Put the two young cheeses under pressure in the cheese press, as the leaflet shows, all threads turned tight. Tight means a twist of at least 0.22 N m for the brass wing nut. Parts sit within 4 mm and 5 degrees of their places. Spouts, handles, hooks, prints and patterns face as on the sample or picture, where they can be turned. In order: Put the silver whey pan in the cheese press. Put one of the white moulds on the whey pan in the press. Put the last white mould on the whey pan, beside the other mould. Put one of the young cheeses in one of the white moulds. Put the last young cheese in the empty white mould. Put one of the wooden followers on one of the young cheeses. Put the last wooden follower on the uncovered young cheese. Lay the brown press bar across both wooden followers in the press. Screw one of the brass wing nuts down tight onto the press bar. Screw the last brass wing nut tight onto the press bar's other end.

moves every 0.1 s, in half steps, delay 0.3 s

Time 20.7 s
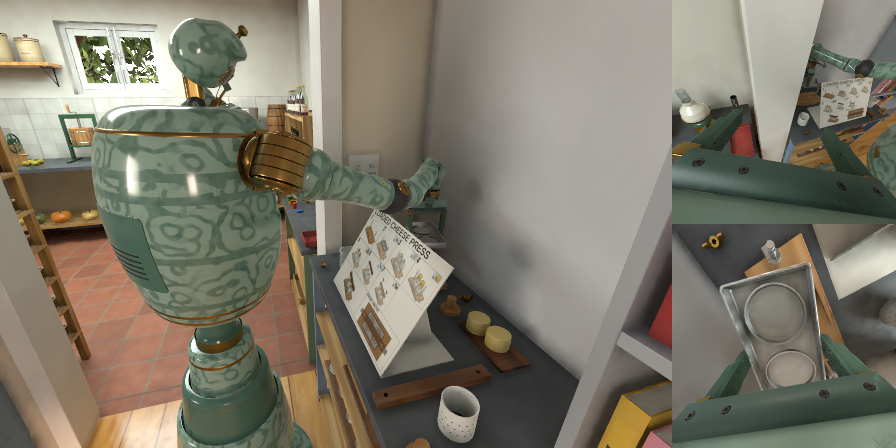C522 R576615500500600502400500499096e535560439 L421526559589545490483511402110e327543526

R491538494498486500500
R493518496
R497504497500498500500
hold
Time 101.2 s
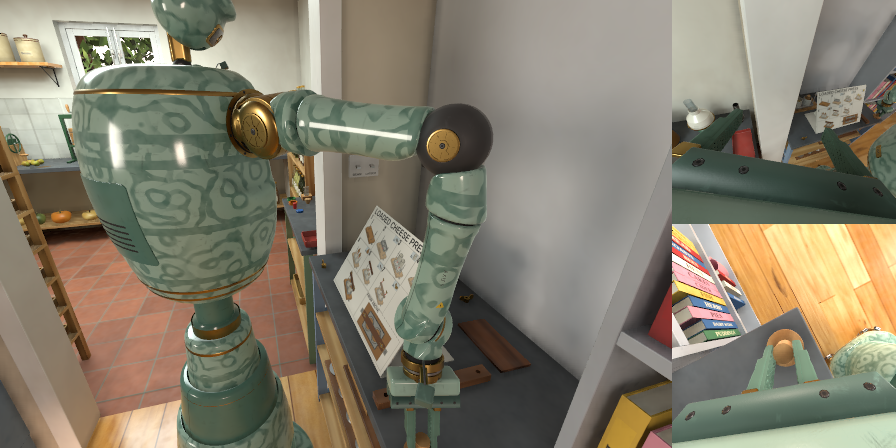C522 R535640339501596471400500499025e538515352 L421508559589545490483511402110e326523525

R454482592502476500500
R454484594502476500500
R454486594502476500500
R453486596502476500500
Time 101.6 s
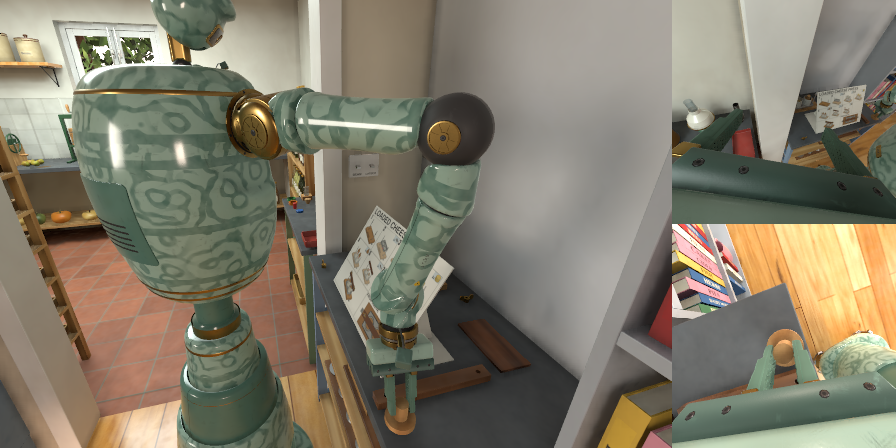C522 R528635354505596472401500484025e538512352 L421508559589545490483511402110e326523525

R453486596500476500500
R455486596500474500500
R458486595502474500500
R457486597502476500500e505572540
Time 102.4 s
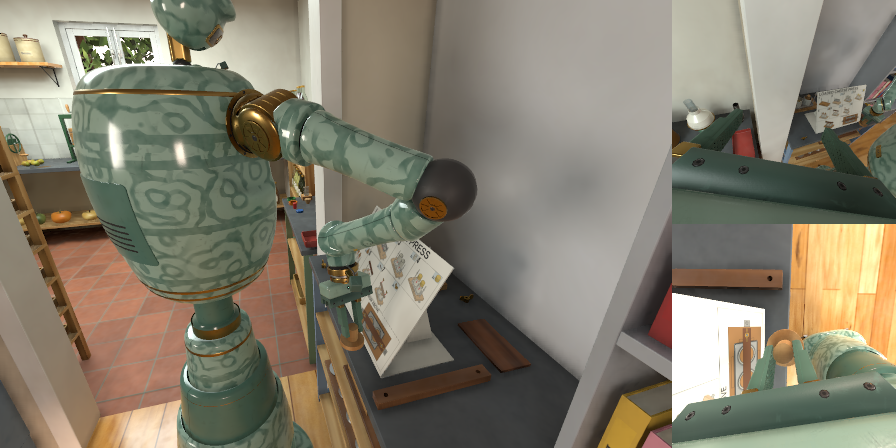C522 R508627397514596478414501449025e540534360 L421508559589545490483511402110e326523525

R461484600502476498500
R463486600502474498500
R463486600502474500500
R463484600502474500500
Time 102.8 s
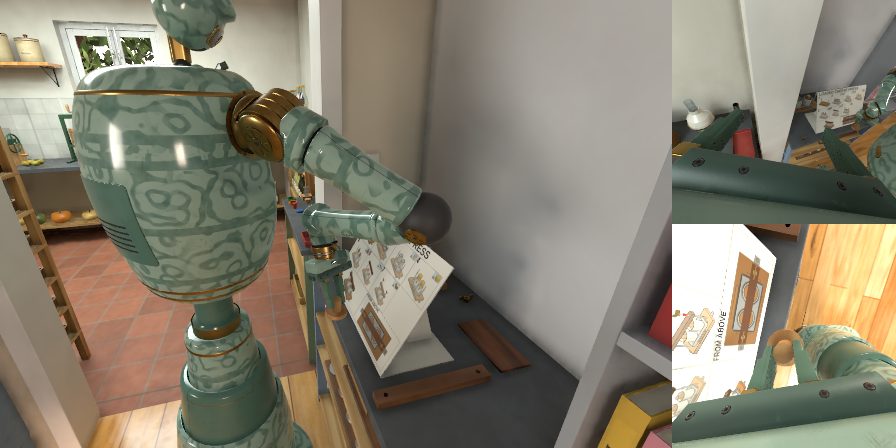C522 R498624419518597482425501433025e539551376 L421508559589545490483511402110e326523525

R465484599502474500500
R469484600502474500500
R470482604502472500500
R472480602502472500500
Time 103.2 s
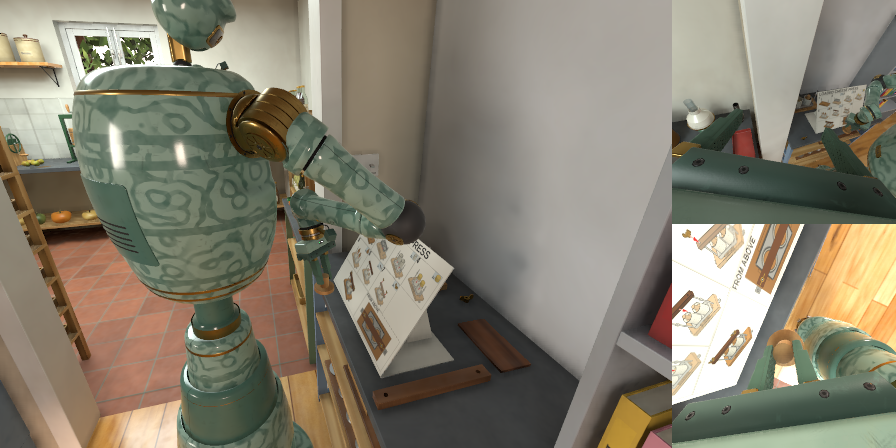C522 R490620441521597486440502420025e534562399 L421508559589545490483511402110e326523525

R474480603502472500500
R480482598502472498500
R489488559502482498500
R496496518
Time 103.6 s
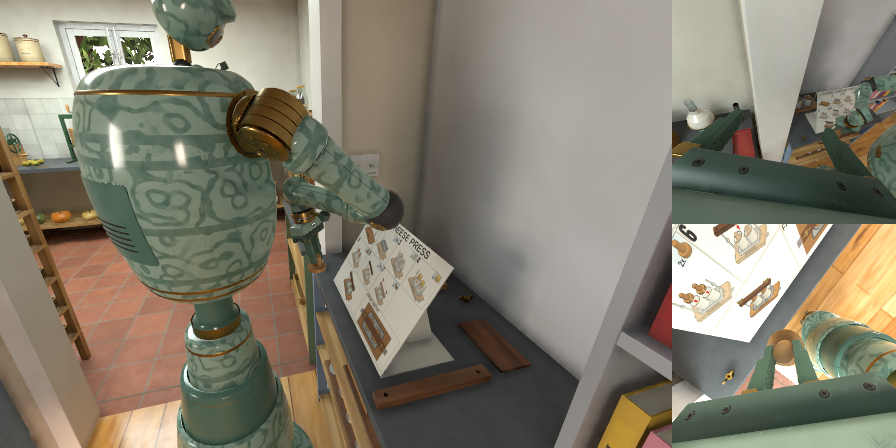C522 R483616464524597492459502409025e528563420 L421508559589545490483511402110e326523525

hold
hold
hold
hold
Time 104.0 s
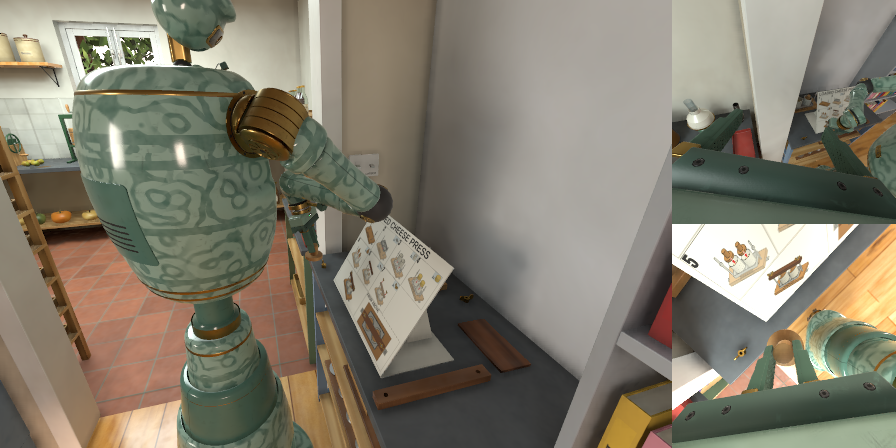C522 R481614475525597495469503405025e523562431 L421508559589545490483511402110e326523525

hold
R502500498
R502500500
hold
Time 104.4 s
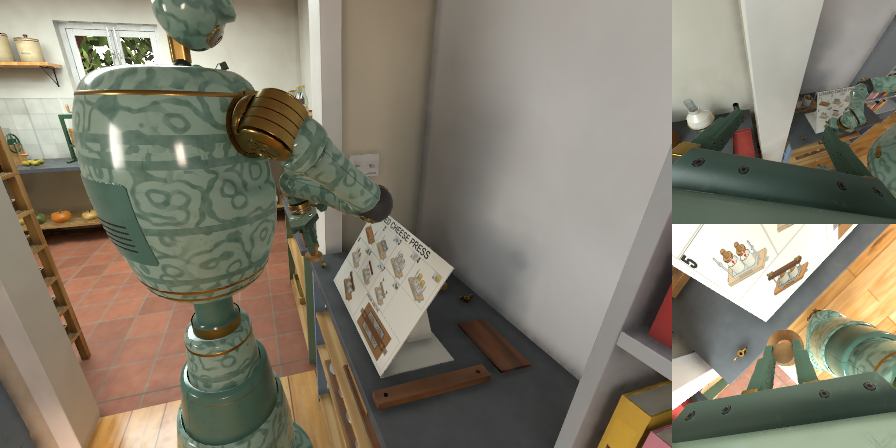C522 R481614474525597495469504405025e523562430 L421508559589545490483511402110e326523525

hold
hold
R498490545500486500500e481502520
R498480590500472500500e465500543
R507476606500466500500e465494545
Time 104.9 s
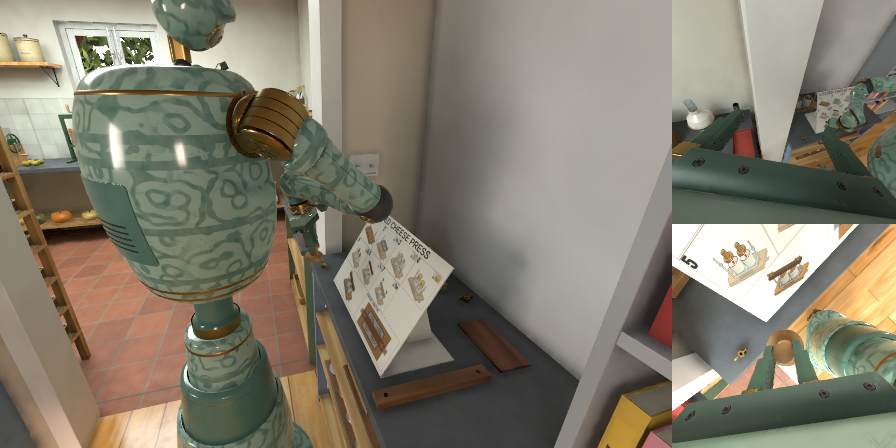C522 R481614475525597495469503405025e523562430 L421508559589545490483511402110e326523525

R521474605502464498500e473492539
R540472595505462497500
R559470583505462497500
R579470567505466497500
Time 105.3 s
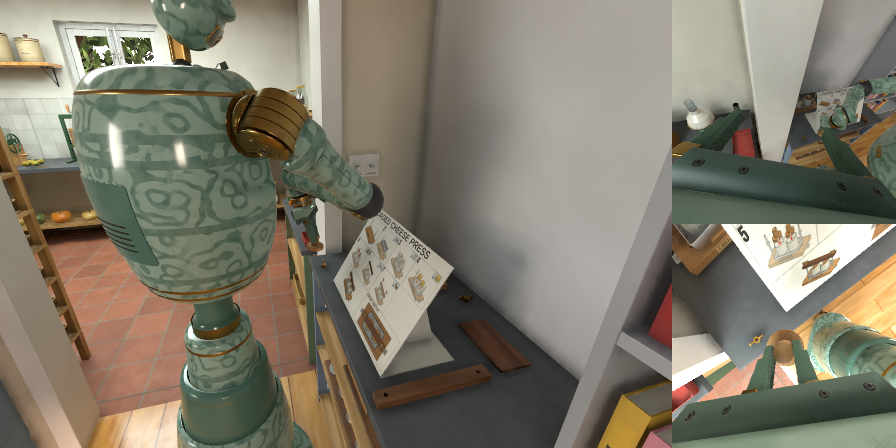C522 R481611490525597499485503401025e517562438 L421508559589545490483511402110e326523525

R591472552503468495500
R599476535503470495500
R604478520505474497500
R606478510505476497500
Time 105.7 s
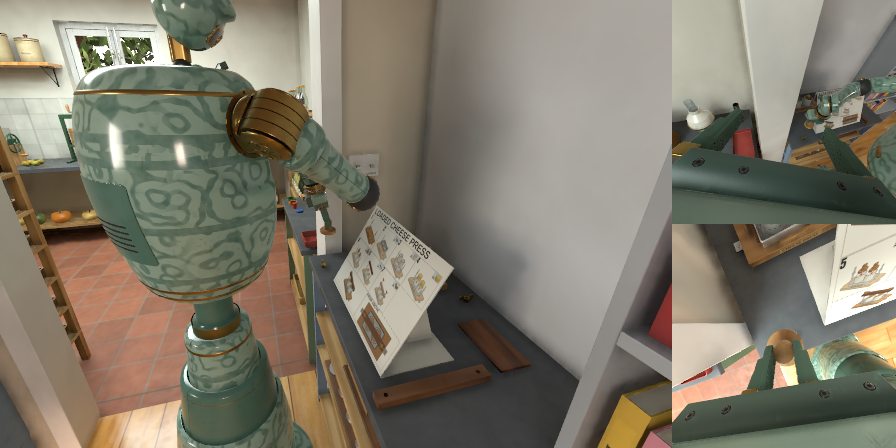C522 R494605509526596508513505401025e517558442 L421508559589545490483511402110e326523525

R606478504503476497500
R605478497500476498500
R600476494500474498500
R590478492500468500500
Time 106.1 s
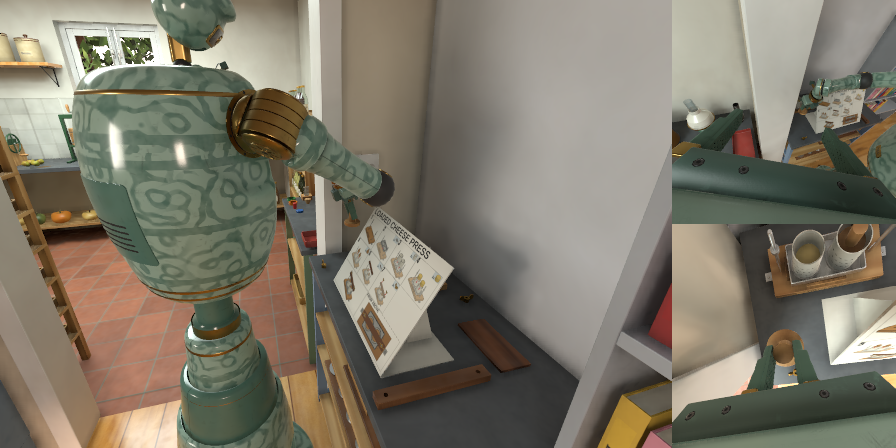C522 R516600514527595517533507406025e526554437 L421508559589545490483511402110e326523525

R578482489498464500500
R566496482496464499500
R553514473494464499500
R552540463494464499500
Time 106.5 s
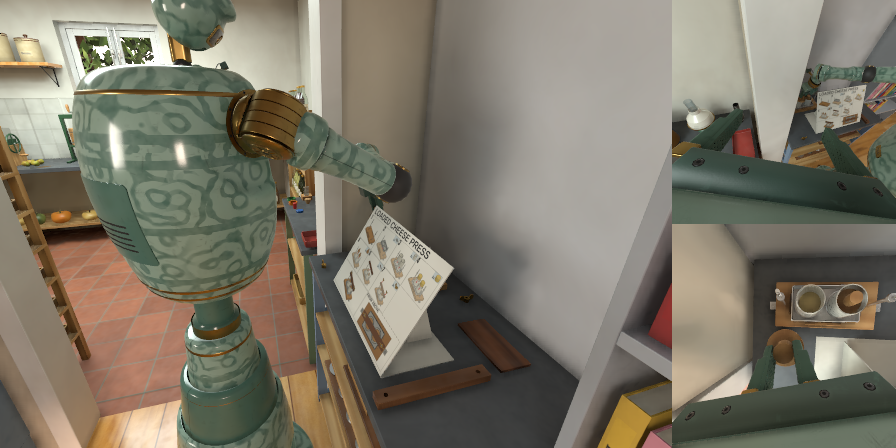C522 R539595514524594523552507415025e534549429 L421508559589545490483511402110e326523525

R555562457495466497500
R546572471497470497500
R531572491498474498500
R513558505500480498500
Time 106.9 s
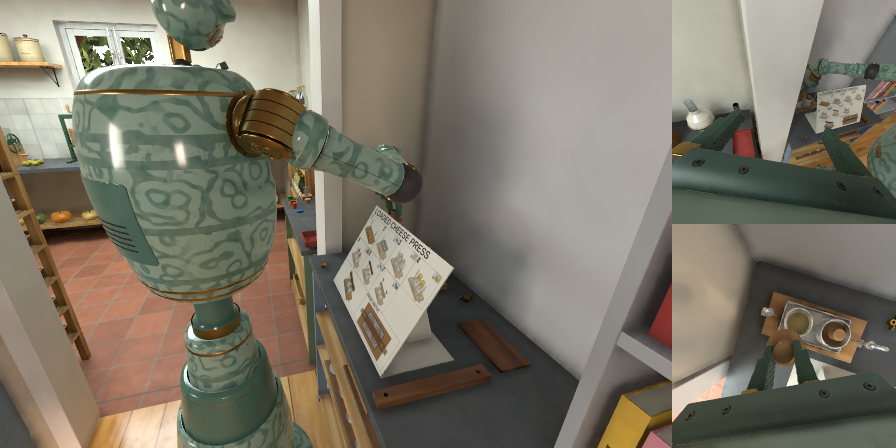C522 R552599508519595525574503433025e538548422 L421508559589545490483511402110e326523525

R501536513500488498500
R496516507
hold
R498500500
